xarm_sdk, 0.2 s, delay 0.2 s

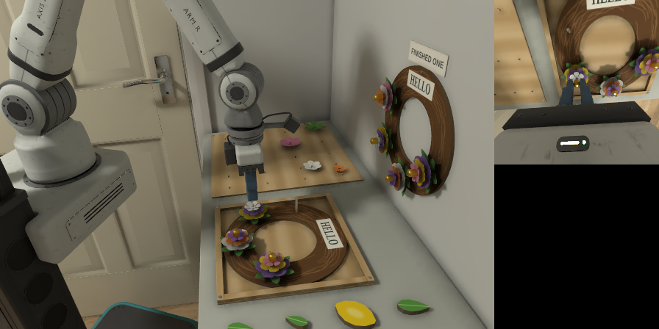R 114 -430 74, 0 -1 -100, -91 -41 0, 13. Base. Camera -473 -663 499, 81 33 -50, 33 -94 -8
arm.set_servo_cartesian([114.0, -430.0, 73.7, 179.8, -0.3, -65.6])
arm.set_gripper_position(97)
base.move(0.0, 0.0, 0.0)

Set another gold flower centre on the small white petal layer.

arm.set_servo_cartesian([112.6, -428.0, 60.9, 179.7, -0.3, -65.6])
arm.set_gripper_position(0)
base.move(0.2, 0.0, 0.0)
